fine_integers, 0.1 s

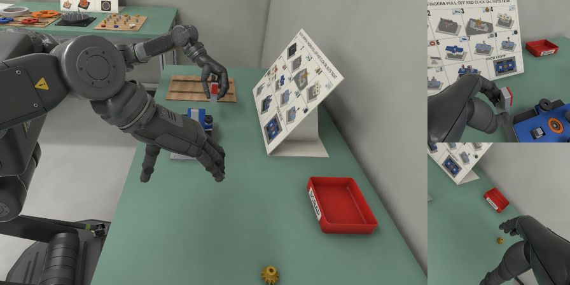R 420 -347 225, 0 0 -100, 100 0 0, 96, tips 15 -12 123, 21 106 124, 4 106 125, -13 107 122, -28 104 102. L 598 103 109, -15 -56 -82, -96 26 -1, 17, tips 17 -29 124, 23 -61 126, 6 -60 125, -10 -43 56, -22 -42 50. Base. Camera 378 -688 557, 22 76 -62, 97 -24 4
41996,-34712,22466,22206,22217,29,9600,1494,-1205,12306,2111,10565,12424,395,10632,12532,-1254,10668,12163,-2815,10436,10223,59794,10342,10881,15812,-20759,5134,1651,1668,-2921,12426,2340,-6114,12559,643,-6031,12527,-1003,-4324,5561,-2226,-4206,5047,0,0,0

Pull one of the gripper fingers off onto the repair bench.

42016,-34722,22454,22209,22223,21,9600,1492,-1200,12307,2112,10562,12425,393,10631,12533,-1256,10666,12164,-2816,10434,10224,63304,12546,8301,15719,-20881,5202,121,1769,-5019,11727,2175,-5012,12166,569,-5044,12114,-1033,-4255,5575,-2150,-4123,5113,8,6,2
